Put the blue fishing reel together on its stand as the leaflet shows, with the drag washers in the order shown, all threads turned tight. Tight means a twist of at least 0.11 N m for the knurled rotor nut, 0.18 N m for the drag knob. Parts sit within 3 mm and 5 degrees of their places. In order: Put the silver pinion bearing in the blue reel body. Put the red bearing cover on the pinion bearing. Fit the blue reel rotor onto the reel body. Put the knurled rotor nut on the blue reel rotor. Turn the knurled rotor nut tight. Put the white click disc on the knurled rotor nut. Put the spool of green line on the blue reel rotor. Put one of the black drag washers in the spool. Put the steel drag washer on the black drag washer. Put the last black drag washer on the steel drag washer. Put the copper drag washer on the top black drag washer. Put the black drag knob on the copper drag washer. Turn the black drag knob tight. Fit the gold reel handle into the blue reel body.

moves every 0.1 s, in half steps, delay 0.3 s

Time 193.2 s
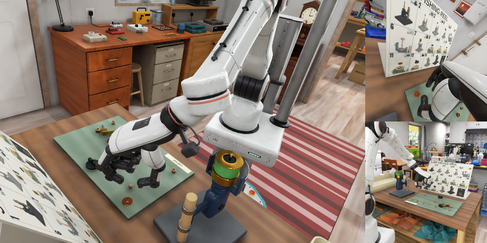C532 R487612359501600500401501510015t525541655i524593657m509562605r486557594l470555585e567504446

R499526496
R498538493
R498542491
R499544496
R501538498
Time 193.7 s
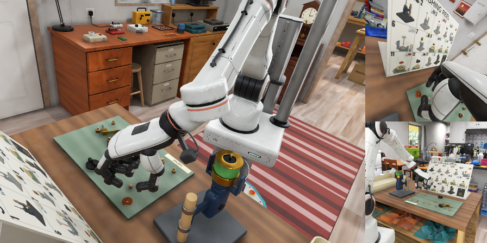C532 R486616358500600500401500510015t525541655i524593657m509562605r486557594l470555585e567505445

R502526501499500502500
R504518501
hold
hold
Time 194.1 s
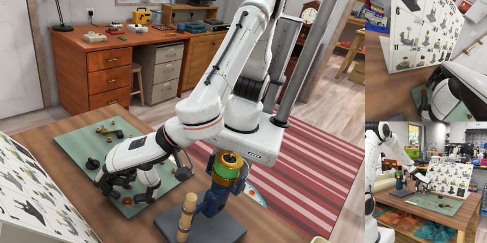C532 R485625357500600500401500510015t525541655i524593657m509562605r486557594l470555585e564508440

Ri500499500
hold
hold
R503504503t500505500i501495500
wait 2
Rt500502500i500496501
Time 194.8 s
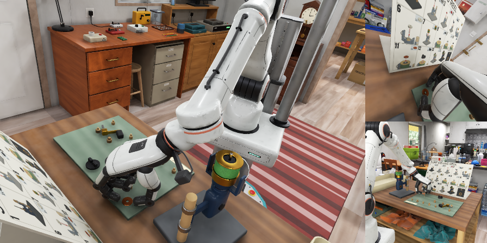C532 R485626357499600500401499510015t525541655i524592656m509562605r486557594l470555585e564508439

Rt500502500i500496501
Ri500496501
Rt500499499i500499500
R506504502t500502498i500498498m500500499r500500498l500500499
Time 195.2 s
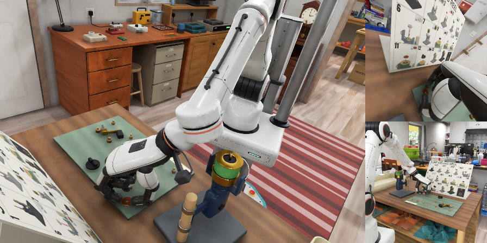C532 R485626357499600500401499510007t525546655i525586656m509562605r486557594l470555585e564508439

Rt500504498i501496498m500499495r500500496l501500496
Rt500505498i501495498r500500496
Rt500506498i501494498m500500495r500500496l501501496
Rm500500495r500500496l501501496
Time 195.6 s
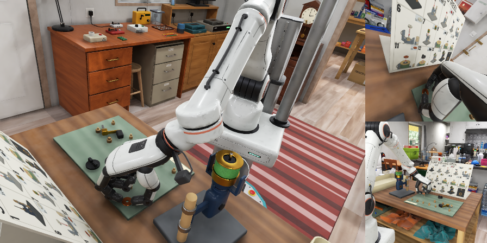C532 R485626357499600500401500510007t525546654i525585656m509562604r486557593l470555584e564508439

Rr500500496
R503502503m500500496r500501496l500501497
Rm500500496r500501496l500501497
R503494503
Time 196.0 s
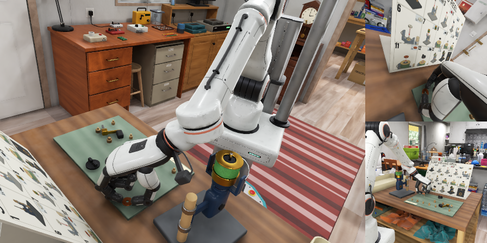C532 R485626357500600500401500510006t525546655i525585656m509561597r486557587l470556578e564508439

R503484503m500501496r499501496l500501497
R504466501t500505498i500495498
R506448502t500503499i500497499m500502498r499502498l500501498
R513430499m500501501r500502500l500500501
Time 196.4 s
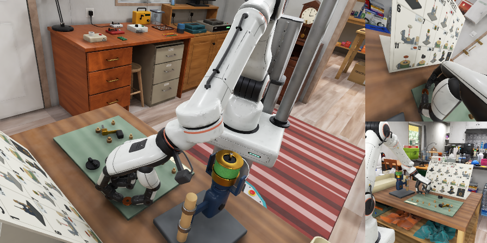C532 R485625357500600500401500510006t525546655i525585656m509561593r487558583l470557575e564508440

R521418498m500500503r500501502l501500502
R533408494
R543404495t500504498m500500501
R550400493i501496498m500501499r500501499l500500499
